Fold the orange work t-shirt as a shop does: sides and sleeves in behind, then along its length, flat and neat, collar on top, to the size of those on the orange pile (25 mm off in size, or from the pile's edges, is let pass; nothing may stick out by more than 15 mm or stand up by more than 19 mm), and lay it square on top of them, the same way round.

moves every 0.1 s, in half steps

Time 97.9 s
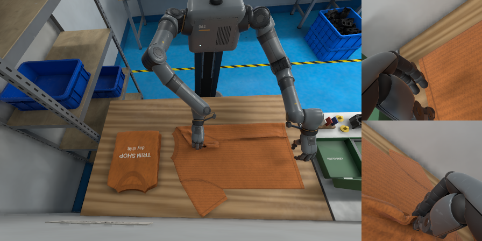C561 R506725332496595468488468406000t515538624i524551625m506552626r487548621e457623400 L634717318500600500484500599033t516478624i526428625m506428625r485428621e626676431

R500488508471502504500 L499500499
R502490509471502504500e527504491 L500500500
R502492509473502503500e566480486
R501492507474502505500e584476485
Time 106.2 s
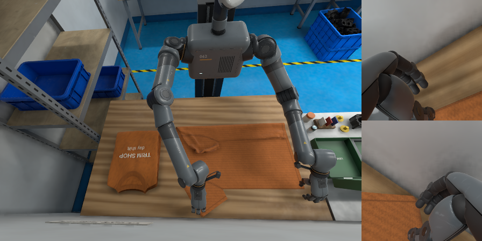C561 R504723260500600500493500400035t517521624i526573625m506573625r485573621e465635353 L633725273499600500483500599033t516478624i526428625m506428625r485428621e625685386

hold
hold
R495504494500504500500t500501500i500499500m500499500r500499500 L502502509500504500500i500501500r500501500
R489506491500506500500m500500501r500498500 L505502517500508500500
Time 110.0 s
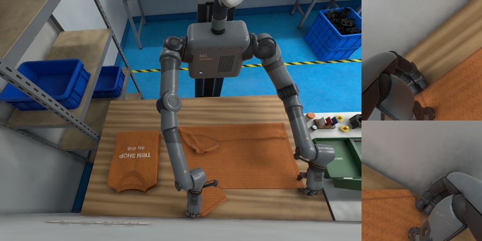C561 R499732255500600500482500402032t517523624i526571625m506572625r485571621e472648354 L636733281500600500501500600032t517478623i526429625m506428625r485429621e629687393

R501510501t501511498i500494499m500497499r501494500 L500510503t501487497i499507498m500504499r501506500
R501510504t502523494i499487497m500493498 L498510504t502475493i499514496m500507498
R501508504t504534487i498481494m500490497r500496500 L500510503t504464485i498520493m500511496r500504500
Rt504533485i499482493m500489497r500497500 L500508503t504469486i499518494m500510497r500503500
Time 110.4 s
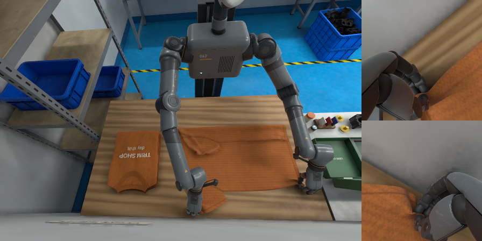C561 R499733256500600500482500402003t518543619i525558622m506565623r486565621e471647354 L636734281500600500501500600001t518457618i525442621m506436622r486435621e629687394

R500504503t502519491i499488496m500492498r500496500 L500506506t503482491m500508498r500504500
R500504506m500495499r500496500 Lt503480490i499515495m500507498r500504500
R500506506t503514494i499487496m500497500r500496500 L500508506t503482491i499515495m500507498r500504500
Rt503514494i499486496m500497500r500496500 L500510506t503481491i499516495m500508499r500504500
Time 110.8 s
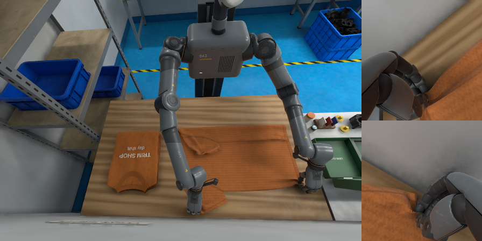C561 R499733257500600499482500402000t517546618i525560623m506557621r486561621e471646353 L636733282500600499501501600000t518456618i525441623m506439622r486439621e629687395

R500508506t503511495i499487496r500496500 L501510507t503483492i499515495
R501510507t503515494i499485495m500497500r500497500 L501512507t503478489i499518493m500509497r500503500
R501510507t503514494i499485495r500497500 L501512507t503479490i499518494r500503500
R501510507t504521489i498480493m500495499 L500512508t504475487i498520492m500509496
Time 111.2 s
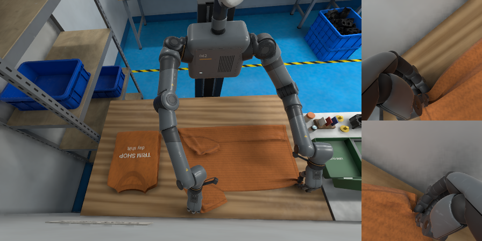C561 R499733258500600499481499402000t517546619i525560624m506555622r487556621e470645353 L636733283500600499501501600000t518456620i525441624m506441623r487444621e630688396

R501510507r500498500 L501512510r500502500
R501510510t505525486i498477491m500494498r500498500 L501512510t504473485i498523490m500511496r500502500
R502510511t505526485i498476490m500495498r500498500 L502512511t504473484
R502510511t506527484m500495497r500498500 L502512511t504472484r500502500
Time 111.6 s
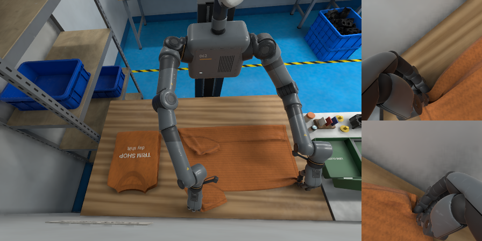C561 R500732259500600499481499402000t516548619i525559625m506553622r487554621e469643353 L636733285500600499501501600000t518455620i525441624m506442624r487446621e630688398

Ri498475489m500494498r500498500 Li498524489m500511495
Rm500494497
Ri498474488m500493497 Lt504471483i498525489r500501500
Rr500499500
hold
Rt506526484 Lm500512495r500501500
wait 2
Li498526488
hold
Lt504470482
Lm500512494
R500508503 L501512504
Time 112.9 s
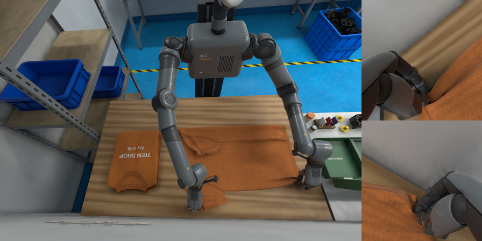C561 R500732260500600499481499402000t515550618i525559625m506553622r487552621e469642353 L636733285500600499501501600000t518455620i525441625m506443624r487448621e630688398

R500492503501500501500 L501504504
R500474506500498503500m500492496 L503496506500500500500r500501500
R500462506496498501500i498474488r500499500 L503488506
R501456510493498501500 L501482507497500500500
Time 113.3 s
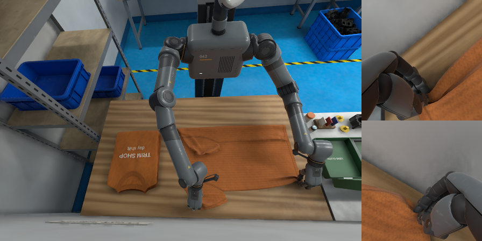C561 R500728260499600498483498402000t515550618i525559625m506553623r487551621e467636353 L636732286500600499501501600000t518455620i525442625m506443624r487449621e631688400

R499458514 L501480507494500500500
R499462517496498501500i498474488 L501482507494500500500
R501464518496498501500 L500484508494500500500
R500464521496498501500 L500484508494500500500
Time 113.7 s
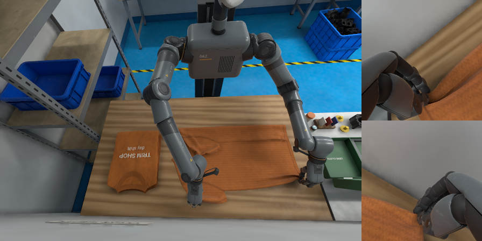C561 R500719264498600493484493402000t515550618i525558625m506553623r487551621e463626354 L636728287500600495501505600000t518455620i524442625m506443624r487449621e632689403

R500464524493498501500 L501482510494500500500
R499464528493498501500i498474487 L501484513494500500500
R500466530496498501500 L499486514493500501500
R500470533496498501500 L501486516
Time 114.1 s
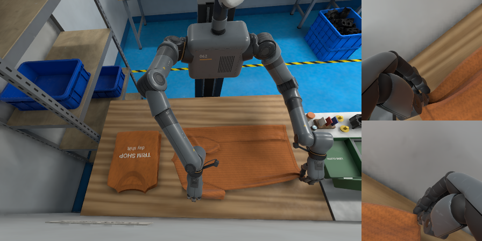C561 R500711269498599488486488402000t515550618i524558625m506553623r487551621e460615356 L636724289500599490501510599000t518455620i524442625m506443624r487449621e634690407

R500472535496498501500 L502486514496500501500
R500472535496498501500 L501488516494500500500
R501474537496498501500 L499488517494500500500
R501476540494498500500t507525485e494462517 L501490518494500500500
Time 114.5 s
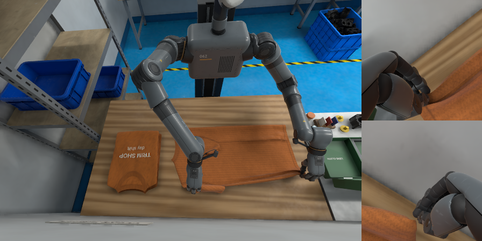C561 R500705277498599484487484402000t516551618i524553624m506554623r487551621e457606360 L636722293500599486501514599000t518455620i524442625m506443624r487449621e634690412

R501480543493500501500i498480490 L502490517494500500500
R500480544494500503500 L501492518494500500500
R500486535 L501494516496500501500
R499494517500498500500i498479489r500501500
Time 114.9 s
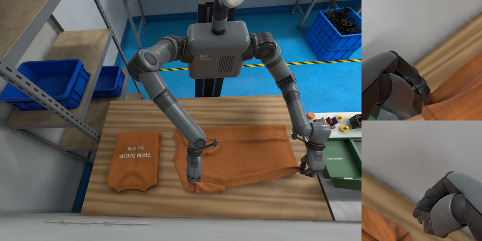C561 R500701285497598480488480403000t516551618i524553624m506554623r487551621e456600363 L636720296500598482501518598000t518455620i525442625m506443624r487449621e635691417

Rm500490496
R499502499500500500500
Rt506521488i498481491m500491496
R501500501t504514492i499486494m500494498
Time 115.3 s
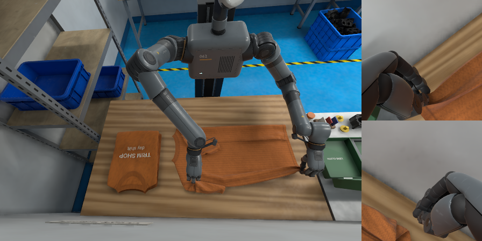C561 R500701286497598480488480403000t516551618i524553624m506554623r487551621e455600363 L636720296499598482501518598000t518455620i524442625m506443624r487449621e635691417

Rt502507496i499491497m500496499
R500500500t501501498i499494498m500498500
R499504496501504499500t501499499i500496499m500499500r500501500
R499510490504508499500t500493501i500501500m500502501r500503500
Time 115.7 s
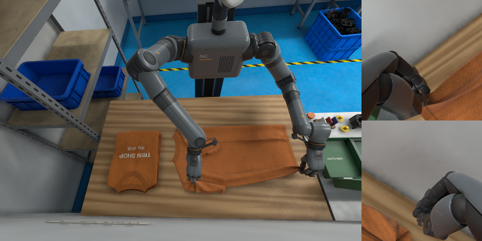C561 R500701286497598480488480403000t516549619i524554625m506553624r487552621e455600363 L636720296499598482501518598000t518455620i524442625m506443624r487449621e635691417

R501514486504510499500t499482503i501510502m500510502r499509500
R502516485507512499500t499485503i501507502m500507502r499506500
R502520485507514499500t499485502i501510501m500509501r499509500
R501522483507514499500t500495501i500503499m500502500r500503500
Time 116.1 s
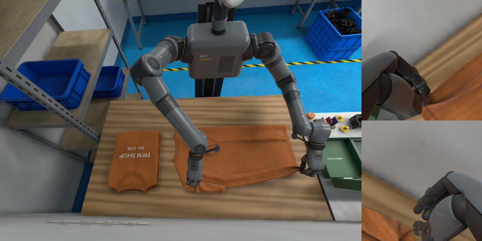C561 R500704283497599485480484403011t515534621i525562627m506561625r486559621e459604360 L636720296499598482501518598000t518455620i525442625m506443624r487449621e635691417

R499524482509514498500t501492501i501506499m500506500r499507500
R501526483510512496500t501498501i500502499m500502499r500503500
R501528483510512496500t501494501i501506500m500507500r499507500
R501530483510512496500t501499501i500501500m500502500r500502500
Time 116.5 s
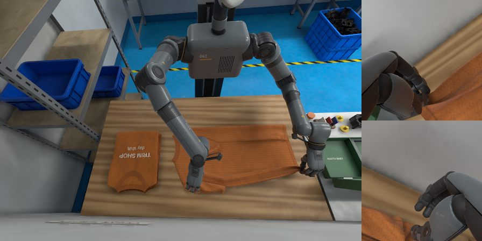C561 R500710280497600492470492405023t516527622i525567625m506566625r486565621e461611357 L636720296500598482501518598000t518455620i524442625m506443624r487449621e635691417

R499530484510512496500t501494501i501506500m500506500r499507500
R498532486510510496500t500499501i500501500m500501500r500501500
R498530486510508496500t500494500i501505499m500505499r499506500
R499530487512508495500
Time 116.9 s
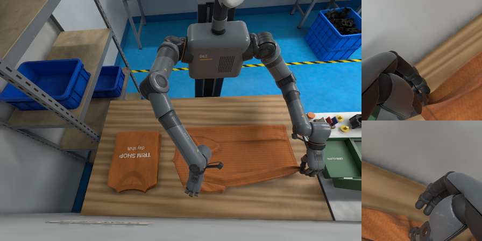C561 R500718276500600502461502408032t516522624i526571625m506571625r485571621e463619355 L636720296499598482501518598000t518455620i525442625m506443624r487449621e635691417

R498520491509506495500m500504500
R500508497
hold
hold
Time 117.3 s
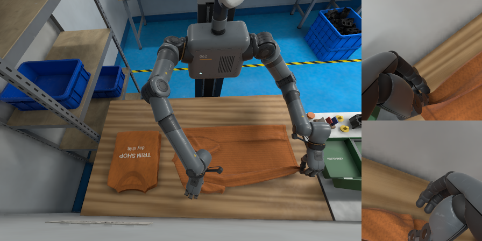C561 R500721275503600506458507409039t516519623i526574624m506575625r485575621e463623354 L636720296499598482501518598000t518455620i524442625m506443624r487449621e635691417

hold
R499508499501502499500r500501500
R499516499504504499500
R500520497504504499500
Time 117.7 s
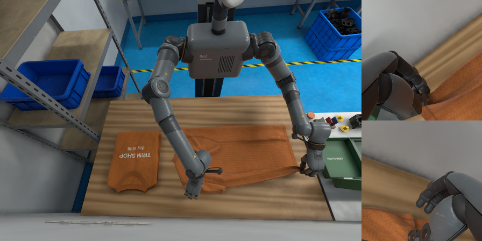C561 R500722275503600507457508410040t516519623i526574624m506575625r485575621e463625354 L636720296499598482501518598000t518455620i524442625m506443624r487449621e635691417

R500524497504504499500
R500528500
R500528500
R500526500
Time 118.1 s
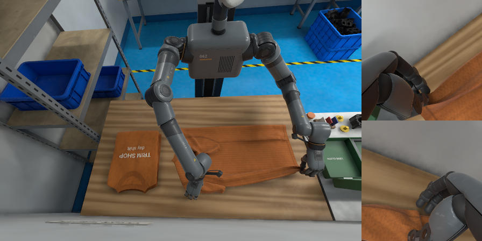C561 R500728275504599510456510411040t516519623i526574624m506575625r485575621e465630353 L636720296499598482501518598000t518455620i525442625m506443624r487449621e635691417

R500522500
R499514501
hold
hold
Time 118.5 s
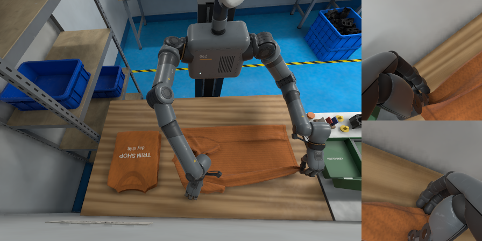C561 R500731275504599509456510411040t516519623i526574624m506575625r485575621e466632353 L636720296499598482501518598000t518455620i524442625m506443624r487449621e635691417

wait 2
Rt501503500i500499500m500498499r500495500
R500500497t501511499i500494500m500496499r501494500
R499502496t502523495i499488498m500493498
R497504497t503534489i498481495m500489497r500496500
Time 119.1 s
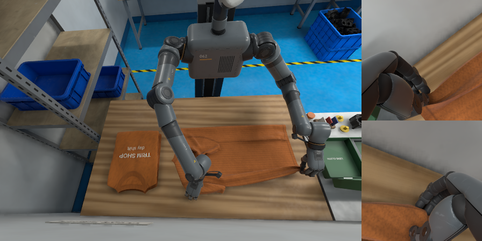C561 R500731274504599509456510411030t517525623i526571624m506572624r485571621e466633353 L636720296499598482501518598000t518455620i524442625m506443624r487449621e635691417

R497502497t503530488i499482494m500488497r500495500
R499502496t502515494i499490497r501494500
R499502496t501506498i499492498m500496500r501494500
R497502497t501502500i500494499m500497501r500495500
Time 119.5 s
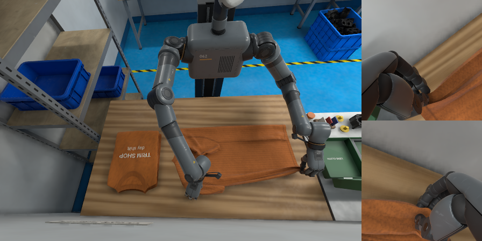C561 R500732273504599509456510411002t518544618i525562622m506562622r486565621e466633353 L636720296499598482501518598000t518455620i524442625m506443624r487449621e635691417

R497504497t500501501r500496500
R499502496t500498502i500496500r500496500
R499502496t500500501i500496500
R497504497t500500501m500498500r500497500
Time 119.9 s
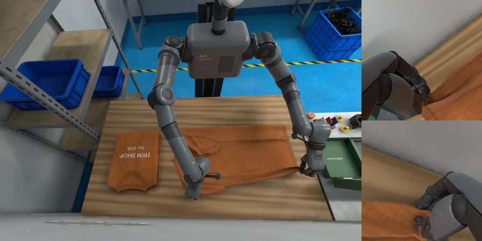C561 R499732272504599509456510411003t518541620i525560624m506561623r486559621e466634353 L636720296499598482501518598000t518455620i525442625m506443624r487449621e635691417

R497502497t501506498i499493498m500496499
R497502497t501507498r500498500
R496504496t502515494i499489496m500494498r500498500
R497504494t502517493i499488496m500494498
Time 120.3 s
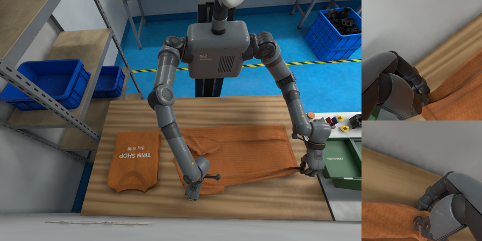C561 R499732272504599509456510411001t518541621i525559624m506559623r487557621e466635353 L636720297499598482501518598000t518455620i525442625m506443624r487449621e635691417

Rt504527486i499482492m500491496
R496502496t504529484i498480491m500490496r500499500
R495504494t505530484i498479491m500489496r500498500
R495504494t505529483
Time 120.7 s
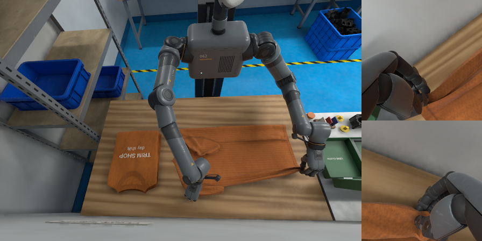C561 R498732271504599509456510411000t516543620i525558624m506558624r487555621e467636353 L636720297499598482501518598000t518455620i525442625m506443624r487449621e635691417

R497502497t506530483i498478490m500488495r500498500
Ri498478490m500487495r500498500
Rt506531482
Ri498477489m500487494
Rt506532482r500499500
Rr500499500
hold
Rr500499500
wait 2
